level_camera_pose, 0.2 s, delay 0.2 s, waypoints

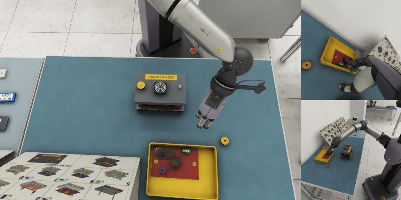R 146 630 187, 0 100 1, -56 1 -83, 41, tips 12 13 104, 20 66 105, 5 66 105, -8 34 55. Base. Camera 775, -4 93 36, 100 5 0
R536657297500600501444501417041t500500500i500500500m500500500r500500500 B500500500

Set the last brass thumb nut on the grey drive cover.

R554672287500600500489500401041r500500499
